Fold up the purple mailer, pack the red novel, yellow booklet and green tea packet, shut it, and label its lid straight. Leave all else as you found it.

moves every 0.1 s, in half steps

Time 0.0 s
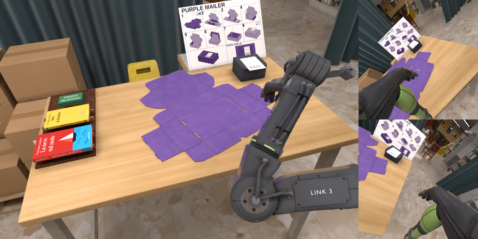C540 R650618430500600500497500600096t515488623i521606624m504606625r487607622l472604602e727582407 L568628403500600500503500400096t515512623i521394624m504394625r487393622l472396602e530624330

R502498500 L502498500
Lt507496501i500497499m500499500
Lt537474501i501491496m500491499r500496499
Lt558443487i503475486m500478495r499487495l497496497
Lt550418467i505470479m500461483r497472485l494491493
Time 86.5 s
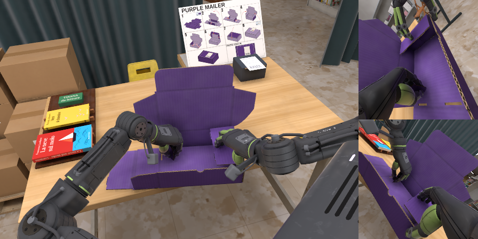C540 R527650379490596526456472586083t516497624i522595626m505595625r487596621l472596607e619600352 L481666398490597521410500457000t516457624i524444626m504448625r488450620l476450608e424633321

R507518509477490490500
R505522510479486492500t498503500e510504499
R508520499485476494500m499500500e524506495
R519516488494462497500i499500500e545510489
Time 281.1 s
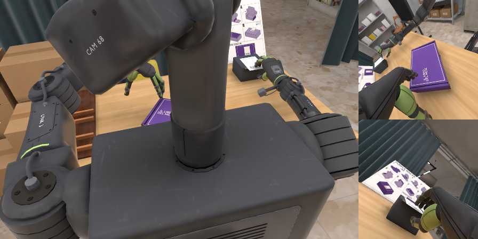C540 R578652501481557580487418556030t515524624i521569626m504569625r488570622l472572610e594636375 L459635442488599493401488497096t515512623i521394624m504394626r488393622l472397603e422590377

hold
hold
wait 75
R499496508500502500500t500505500i500494500m500496501r500495500l500495500
R498494516500504500500r500494500
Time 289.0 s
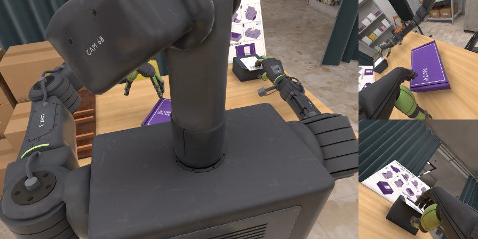C540 R579652501482557580487418556028t515525624i521568626m504568625r488569622l472571610e594636375 L459635442488599493401488497096t515512623i521394624m504394626r488393622l472397603e422590377

R494494521500504500500t500505500i500493500m500495500r500494500l500494500
R496494521500504500500t500504500i500493500m500494500r500494500l500494500
Rt500504500i500493500m500494500r500494500l500494500
R498496502t500504500i500493500m500495500r500494500l501494500
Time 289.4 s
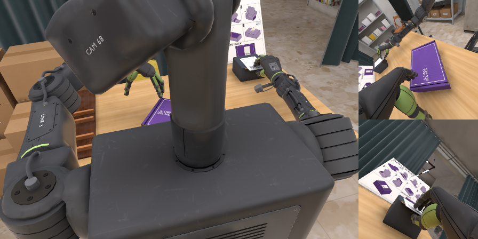C540 R578651506483557580489418556013t516531624i521559626m504561626r488561622l472563610e590635379 L459635442488599493401488497096t515512623i521394624m504394626r488393622l472397603e422590377

Rt499504500i500493500m500494500r500494500l501494500
Rt499504500i500494499m500494500r500494500l500494500
Rt500505500i500498499m500494500r500494499l500494499
R498496498t500505500m500494500
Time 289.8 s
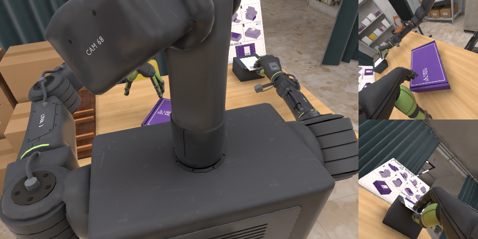C540 R578651506484557580489418556005t515534625i521554626m504555626r488553622l472555609e590635380 L459635442488599493401488497096t515512623i521394624m504394626r488393622l472397603e422590377

R498484504m500499499
R495472513t501509497i499494498m500497498r500495500l500495500
R494460521t501510496i499494498
R493456529t501509497i499493498m500497499r500497500
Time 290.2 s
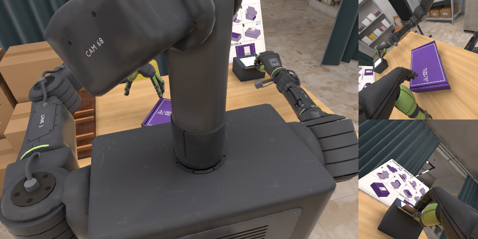C540 R578646508484557580488418556000t515538624i521551625m504552625r487550622l472550609e590632382 L459635442488599493401488497096t515512623i521394624m504394626r488393622l472397603e422590377

R491450529t501510497
R491442527t501510497m500497499r501497499
R493434527t501512496i500490496
R492430523502502500500t501508497i500493497
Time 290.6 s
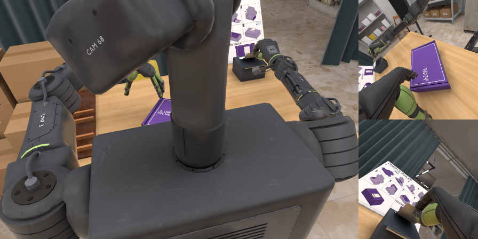C540 R576636515484558580488418556000t515540623i521551625m504552625r488547621l472549609e590623388 L459635442488599493401488497096t515512623i521394624m504394626r488393622l472397603e422590377

R480434500502504500500t501510497m500496498
R461444472502506500500t501511496i499492497r500499499
R444466444502510500500t501513495
R432486423504514500500
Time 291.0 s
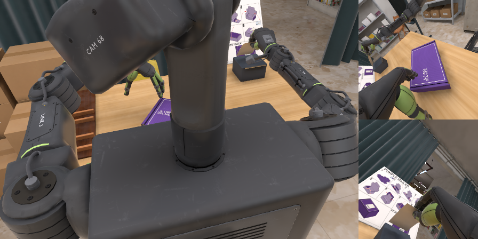C540 R569625511488557581491418556000t515540624i521550625m504552625r488546621l472549609e596621385 L459635442488599493401488497096t515512623i521394624m504394626r488393622l472397603e422590377

R424494411504516500500t502515494i499490496m500495497e515550454
R418494406504516500500e506544461
R418494404506516499500t502517493i498489495m501494497e493544469
R415494402506516499500
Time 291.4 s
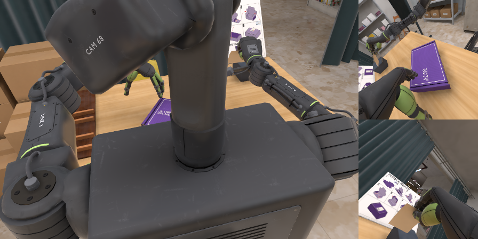C540 R553624491498554584497416554000t515540624i521550625m504551625r488546620l472549609e598631376 L459635442488599493401488497096t515512623i521394624m504394626r488393622l472397603e422590377

R417492402504516500500
R417494402504516500500
R419494404504518500500e447548490
R419496402504518500500t503518493i500488495e437546493
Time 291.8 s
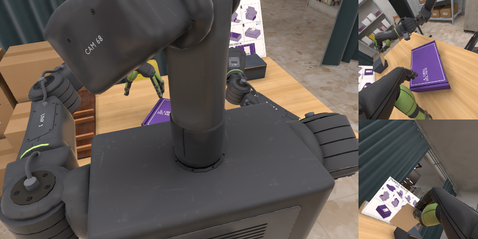C540 R536623471508551585504414551000t515540623i520550625m505551625r488546620l472549609e590642372 L459635442488599493401488497096t515512623i521394624m504394626r488393622l472397603e422590377

R417496402504516498500
R417494402504516498500
R419494402504516500500
R421494402504516500500e406536486
